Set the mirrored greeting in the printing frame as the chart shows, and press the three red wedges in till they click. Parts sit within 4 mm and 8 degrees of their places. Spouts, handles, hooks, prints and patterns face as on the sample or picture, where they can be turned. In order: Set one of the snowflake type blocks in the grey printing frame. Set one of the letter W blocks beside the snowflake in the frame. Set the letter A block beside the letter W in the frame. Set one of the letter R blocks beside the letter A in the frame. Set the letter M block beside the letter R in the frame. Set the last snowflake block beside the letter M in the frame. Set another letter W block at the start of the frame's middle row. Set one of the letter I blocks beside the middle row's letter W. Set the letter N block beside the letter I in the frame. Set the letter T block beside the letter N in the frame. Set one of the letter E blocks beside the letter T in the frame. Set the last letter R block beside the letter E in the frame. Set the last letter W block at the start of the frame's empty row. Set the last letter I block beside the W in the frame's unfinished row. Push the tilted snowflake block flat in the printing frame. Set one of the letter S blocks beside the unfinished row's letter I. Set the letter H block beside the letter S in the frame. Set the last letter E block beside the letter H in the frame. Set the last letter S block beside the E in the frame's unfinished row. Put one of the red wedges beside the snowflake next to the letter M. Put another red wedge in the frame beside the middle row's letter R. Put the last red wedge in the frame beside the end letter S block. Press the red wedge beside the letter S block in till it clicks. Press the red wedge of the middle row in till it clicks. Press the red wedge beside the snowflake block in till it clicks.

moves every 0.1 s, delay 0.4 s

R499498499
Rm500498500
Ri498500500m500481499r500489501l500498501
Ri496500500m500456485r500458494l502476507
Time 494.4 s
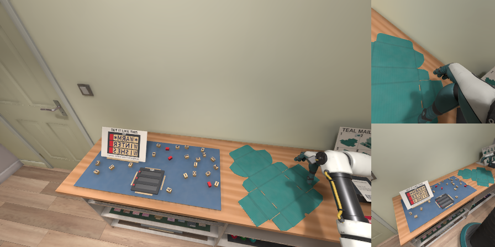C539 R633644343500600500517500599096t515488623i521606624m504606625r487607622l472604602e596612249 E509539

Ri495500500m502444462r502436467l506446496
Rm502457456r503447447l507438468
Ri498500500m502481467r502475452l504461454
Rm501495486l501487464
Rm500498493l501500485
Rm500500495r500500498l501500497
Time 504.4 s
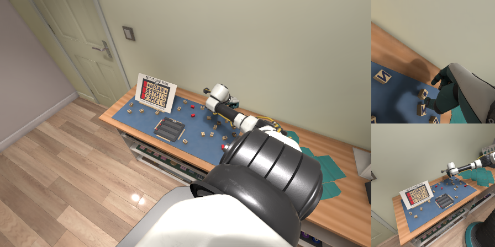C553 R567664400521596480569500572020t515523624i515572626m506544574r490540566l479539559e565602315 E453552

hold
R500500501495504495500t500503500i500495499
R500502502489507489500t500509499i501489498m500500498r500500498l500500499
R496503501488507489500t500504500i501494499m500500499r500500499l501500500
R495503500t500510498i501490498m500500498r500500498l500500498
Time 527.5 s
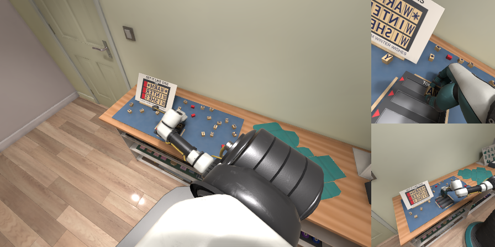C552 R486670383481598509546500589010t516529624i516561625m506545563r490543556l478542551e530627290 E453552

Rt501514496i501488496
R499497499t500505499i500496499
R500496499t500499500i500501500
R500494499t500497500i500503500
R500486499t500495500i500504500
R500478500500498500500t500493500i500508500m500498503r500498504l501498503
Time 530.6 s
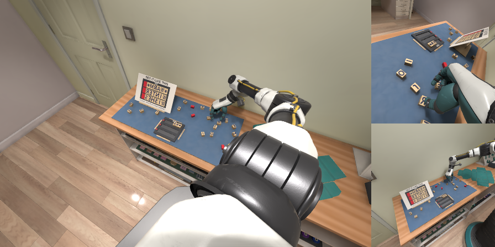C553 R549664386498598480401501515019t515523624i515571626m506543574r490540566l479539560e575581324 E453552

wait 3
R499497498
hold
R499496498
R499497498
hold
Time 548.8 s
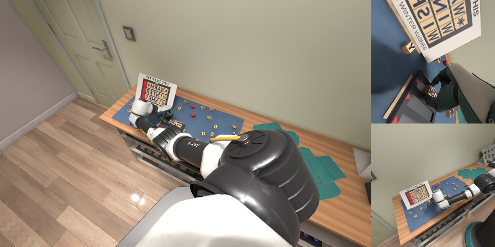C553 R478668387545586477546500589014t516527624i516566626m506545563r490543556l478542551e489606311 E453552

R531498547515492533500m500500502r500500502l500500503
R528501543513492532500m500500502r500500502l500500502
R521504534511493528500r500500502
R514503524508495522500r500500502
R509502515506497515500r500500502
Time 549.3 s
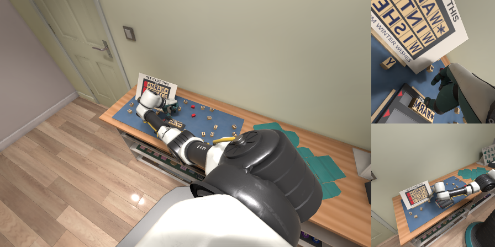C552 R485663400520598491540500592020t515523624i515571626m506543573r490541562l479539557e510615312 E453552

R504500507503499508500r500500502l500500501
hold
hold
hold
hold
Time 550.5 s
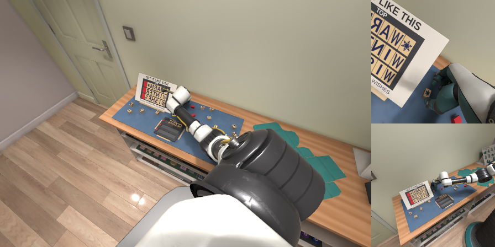C553 R492665415481598506531500595020t515523624i515571626m507543574r490541566l478540560e527615315 E453552

R500513498
R500509499
R500504499
hold
R500498499
hold
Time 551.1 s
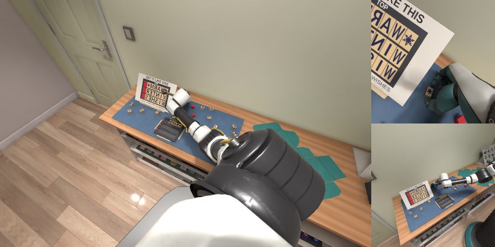C553 R492669415481598506530500595020t515523624i515571626m507543574r490541566l478540560e526615314 E453552

hold
R500499499t500504501i500494500
hold
Rt500504500i500494500
Rt500506500i500494500
Rt500506500i500494500
Rt500505500i501493500
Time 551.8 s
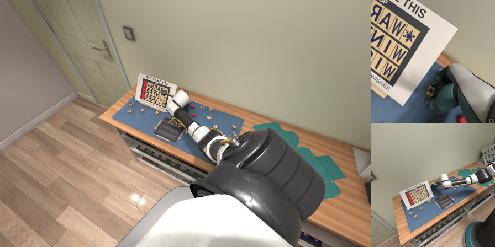C553 R491671415481598506530500595015t515525625i515567626m507543574r490541566l478540560e525615314 E453552

R500496499t500504498i501494498
R500493499t501510496i502488495m500500498r500500498l501500498
R500488499t502517494i503483493m500500497r500500497
R500482496t502519494l501500497
R501478484500502501500t502518495m500500497r500500497
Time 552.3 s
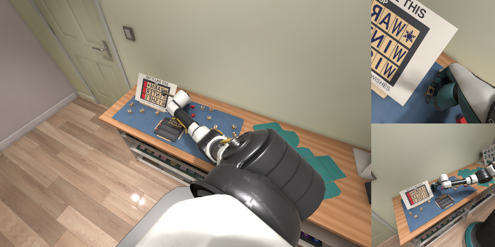C553 R491671415481598506530500595010t515528625i515563627m507543574r490541566l478540560e525615314 E453552

R499477468500504501500m500500497r500500497l501500498
R487485454500507500500m500500497l500500498
R472493448500508500500m500500497r500500497l500500498
R463501453500508500500
R463504464500507500500m500500497r500501497l500501498
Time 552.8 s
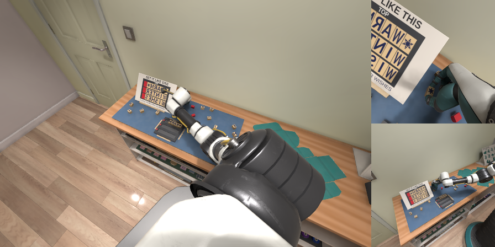C553 R492664411480598506532500595009t515529624i516561625m507544570r490540562l479540557e529616313 E453552

R470505477500505500500
R479504485500503500500m500500497r500501498l500501498
R489502492
R496500496499501500500m500501498r499501498l500501498
hold
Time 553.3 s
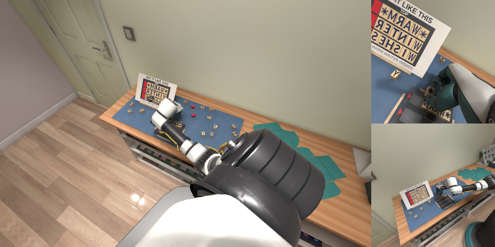C552 R477663391481598509544500590009t515529624i517561625m507544566r491541558l479540553e521624297 E453552

R500498499500500500500
hold
hold
R500505500
R501511500
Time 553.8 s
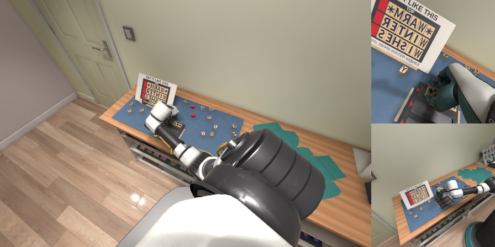C552 R474664389482598509545500589009t515529624i517561625m507545563r490542556l478542551e517625296 E453552

R500511500
R500508499
R500505499t503518495r500501500
R501504498
R502502498
R503502497
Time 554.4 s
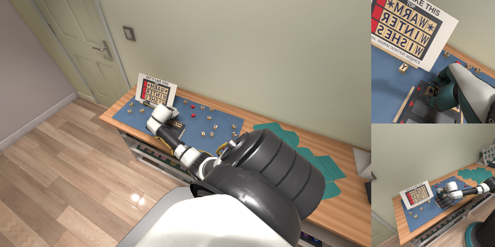C552 R474668389482598509545500589009t515529624i517561625m507545563r490542556l478542551e517625295 E453552

hold
hold
hold
R500498499t501513496i501488496
R500497499t500504499i500496499
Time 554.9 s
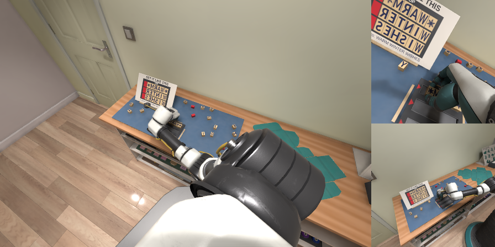C552 R475670389482598509545500589009t516529624i516562625m507545563r490543556l478542551e518625295 E453552

R500496499t500499500i500501500
R499494499t500497500i500503500
R499486499t500495500i500505500
R502478501501502500500t500494500i500507500m500499505r500500503l501498502
R518478508502512502500t499497500m500500506r500499504l501498505
R536484517502524503500i499503500m500500507r500498507l500499504
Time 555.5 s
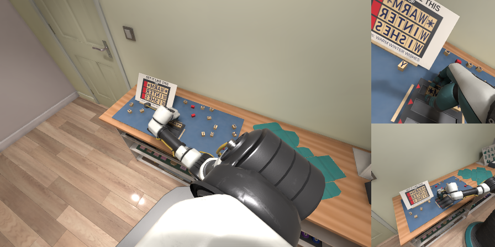C552 R475670389482598509545500589011t516528624i516563626m507545563r490543556l478542551e518625295 E453552

R552492525503534504500m500500506r500499504l500499503
R559496530505540504500m500499505r500501503l500500502
R562498531506543504500m499500502r500500502
R561498531506543503500m499500502r500500502l500500502
R559499530507542502500
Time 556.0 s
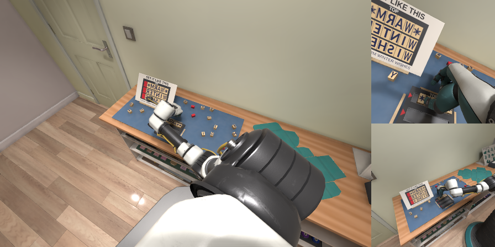C552 R484662394481597515563500578020t515523624i516570625m507544570r490541561l478540555e523623301 E453552

R557501529507540501500m500500501r500500502l500500502
R547503524506533500500
R536504518504526500500r500499501l501500501
R522504510503517500500r500499501
R513502505502510500500
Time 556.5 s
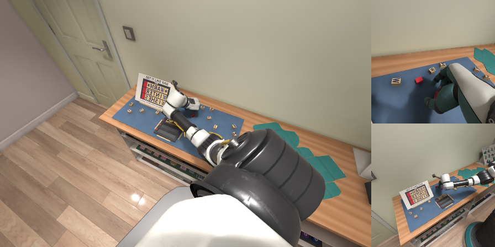C553 R515662410494594535599500517019t515523624i515571625m506543574r490541564l478539558e524614316 E453552

R507500501
hold
hold
hold
hold
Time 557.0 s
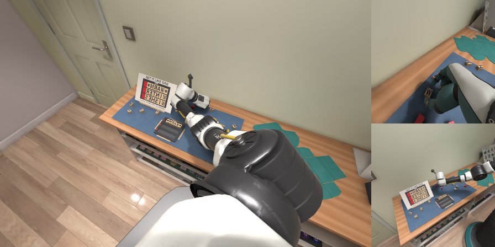C553 R529665417507591540599500483019t515523624i515571625m506543574r490540566l479539559e519606324 E453552

hold
hold
R499497498
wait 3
R500505499500504500500
R501512499500507500500
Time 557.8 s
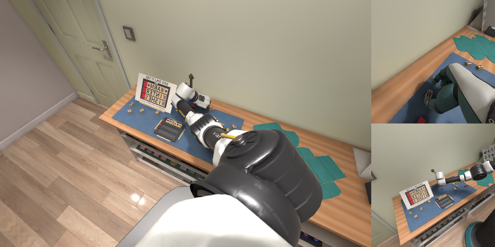C553 R529665417507591540598500483019t515523624i515571625m506543574r490540566l479539559e518605325 E453552

R500513498
R500509498
R500504498
hold
hold
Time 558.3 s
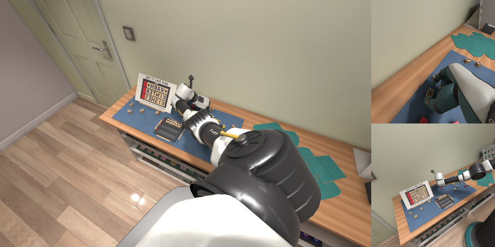C553 R530669417509591539597500477019t515523624i515571625m506543574r490540566l479539559e512600328 E453552

hold
R500497497
Rt500505500i500495500
hold
R500498498i500495500
Rt500504500i500494500
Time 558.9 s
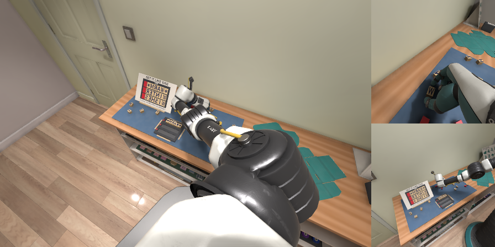C553 R530670417509591539597500477019t515523624i515571625m506543574r490540566l479539559e511599329 E453552

R500498498t499504500i500495500
Ri500494500
Rt500503499i501495498
R501495498t501509497i502489496m500500498r500500498l500500498
R500492498t502516495i503484494m500500497r500500497
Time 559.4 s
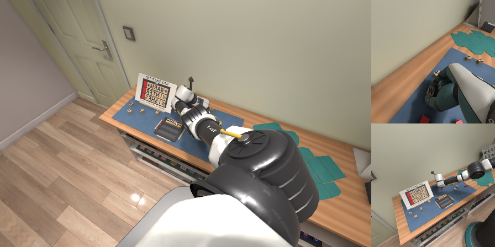C553 R530671417510591539597500477010t515529624i515564626m506543574r490540566l479539559e510598330 E453552

R501486498t502518495i502484495l501500497
R500482496m500500497r500500497
R498479493501497499500t502517495m500500497r500500497l501501498
R493480490501494499500m500500497l500500498
R488485483500488500500m500500497r500500497l500500498
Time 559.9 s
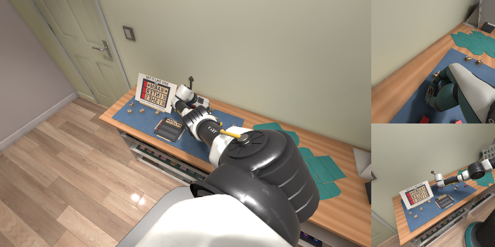C553 R529669417509591539597500477009t515529624i516562625m506544572r490540564l479539557e511599329 E453552

R483491478500483500500
R478496470500478500500m500500497r500501497l500501498
R472497465500473500500
R467498459500468500500m500500497r500501498l500501498
R462498455500463500500
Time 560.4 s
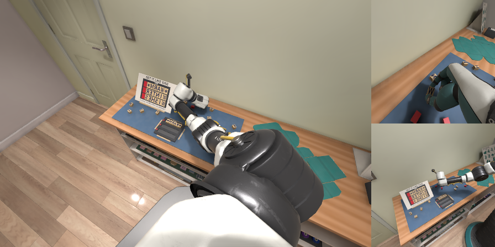C553 R525662412504591541600499491009t515530624i515562625m506544567r490540560l479540554e524612318 E453552

R459498452500460501500m500501498r499501498l500501499
R458498451500459501500
R459499453500461500500
R464502459500465500500
R469504467500471501500m500500499r500502499
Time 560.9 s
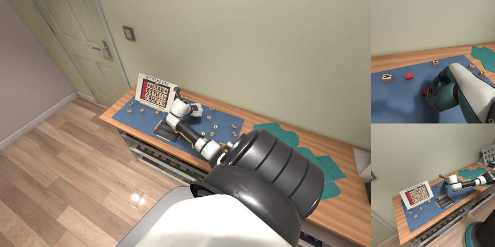C552 R507661392482591536589499546009t515530624i515562625m506544564r490541557l478541552e539624296 E453552

R477505476500478501500
R484504484500486501500
R492502492500493500500
R496500497
hold
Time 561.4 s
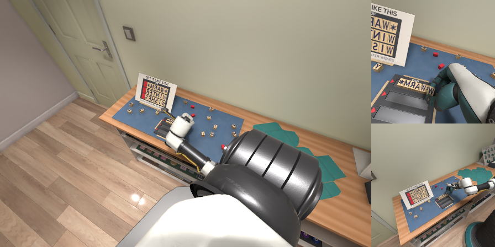C552 R491663374466592522554499584009t515530624i515562625m506545563r490543556l478542551e544627281 E453552

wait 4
R499499501
hold
hold
hold
R499505500
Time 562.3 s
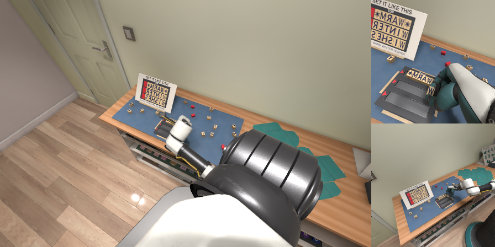C552 R488664371464591519546499589009t515530624i515562625m506545562r490543556l478542551e545628277 E453552

R499511500
R499512500
R499508499
R500505499500499500500
R500504499
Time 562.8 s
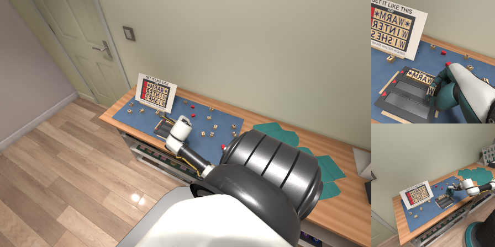C552 R488666371464591519546499589009t515530624i515562625m506545562r490543556l478542551e544628277 E453552

R502503499
R502502498
hold
hold
hold
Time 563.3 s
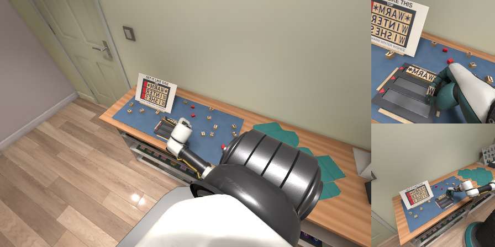C552 R488669371464591519545500589009t515530624i515562625m506545562r490543556l478542551e544628276 E453552

R499498499t501508498i501492498
R499497499t501500500i500499500
Rt500498500i500502500
Rt500496500i500504500
hold
hold
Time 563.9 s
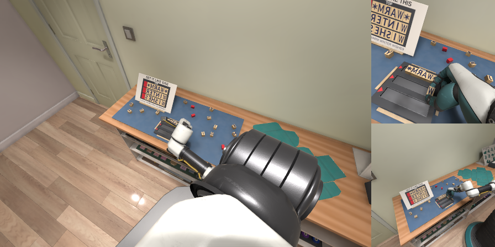C552 R489670371464591519545500589009t515530624i515563626m506545562r490543556l478542551e545628276 E453552

Ri500503500m500500502r500499501l500499501
hold
R499495499i500503500
R499489499i499504500
R509483499498496497500i500502500m500499501r500500501l501500501
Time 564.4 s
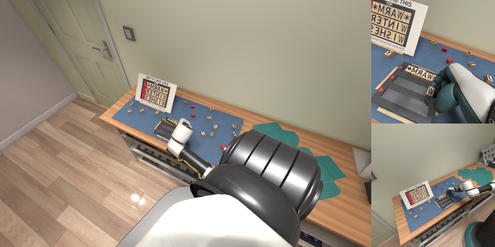C552 R489669371464591519545500589015t515526624i515566626m506545563r490543556l478542551e545628276 E453552

R526479498496489492500i500499500m500499505r500499504l501498503
R542482497495482487500m500499507l501499505
R551489495495478484500i500499500m500499507r500497504
R554496494496476482500m500500502r500498504l500500503
R550501493497476483500m500500502
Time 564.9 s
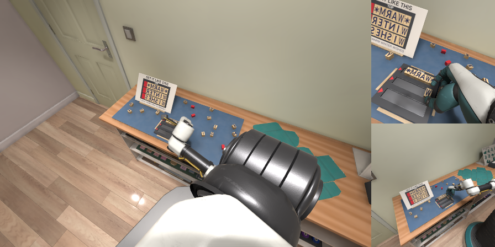C552 R494664370467593514540500592016t515525624i515569625m506544566r490542558l478540553e552626279 E453552

R544505494498478484500m500500502r500500502l500500502
R534506495499483487500m500500502r500500502
R523504497500489491500m500500502
R511502498m500501501r500501502
R504500499500498498500
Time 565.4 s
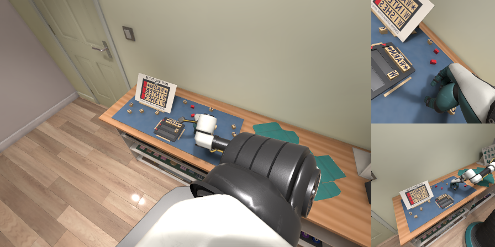C552 R519663367492600500502500600016t515525624i515569625m507543572r490539564l478539558e585599294 E453552

hold
hold
hold
R499506501t500498500i500502500
R499513501
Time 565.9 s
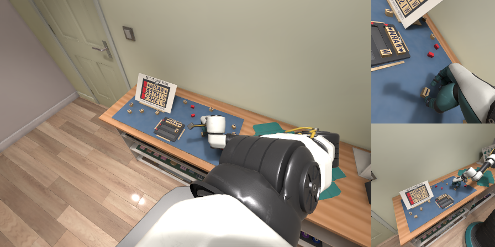C552 R526665366500600500492500600016t515525624i515569625m507544574r490540566l478540559e591588298 E453552

R499514500
R498510500
R498505500501500500500
hold
hold
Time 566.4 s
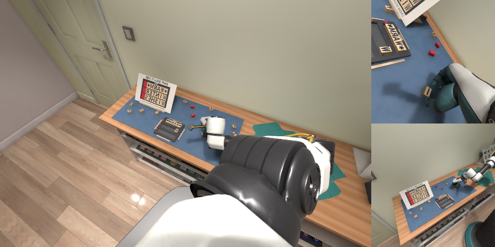C552 R526669366500600499492501600019t515524624i515570625m507544574r490540566l478540559e588595293 E453552

hold
Rt500505500i500495500
R499500499
Rt500505500i500495500
Rt500504500i500494500
Rt500504500i500495500
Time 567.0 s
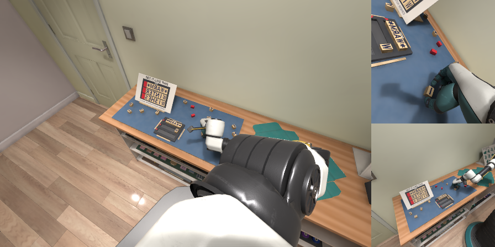C552 R526670366500600500492500600019t515523624i515570625m507544574r490540566l478540559e587598291 E453552

Rt500501500i500499500
R499496500t500505499i501493498r500500499
R499493500t501512497i502487496m500500497r500500497l501500498
R499488500t501517495i503482494
R497484500500501500500t501517494i502484494m500500497r500500497l501500497
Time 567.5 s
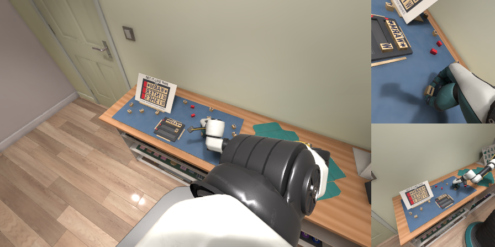C552 R526671366500600500492500600010t515529625i515564626m507544574r490540566l478540559e587598291 E453552

R486479502500504500500t501518494i502483494m500500497r500500497
R476479504500509500500i503483494m500500497r500500497l500500498
R466484506500512500500m500500497r500500497l500500498
R461493506500514500500m500500497r500500497l500501498
R456498507500516500500
